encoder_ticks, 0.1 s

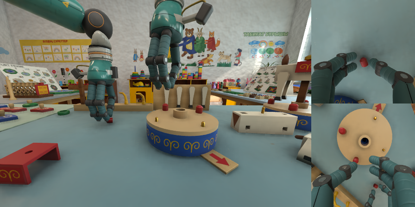R joints 134 44 -77 104 106 -90 -63, 440 12 123, 0 0 -100, -89 46 0, 22, tips 0 -20 145, 12 19 147, -12 19 147. L joints 137 75 -106 115 -75 70 66, 474 190 30, -4 -2 -100, 100 4 -4, 23, tips 0 21 146, 12 -20 147, -12 -19 147. Torso joints 297. Base. Head 6 12. Camera 178 10 127, 97 11 -21, 11 -99 0
3578,2554,1172,3233,3256,1020,1331,22,0,-20,145,12,19,147,-12,19,147,3609,2899,839,3361,1197,2849,2795,23,0,21,146,12,-20,147,-12,-19,147,297,0,0,2048,2120,2184

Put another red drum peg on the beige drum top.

3578,2554,1172,3233,3256,1020,1332,22,0,-20,145,12,20,147,-12,20,147,3598,2895,836,3361,1186,2839,2799,23,0,21,146,12,-20,147,-12,-19,147,297,0,0,2048,2120,2184
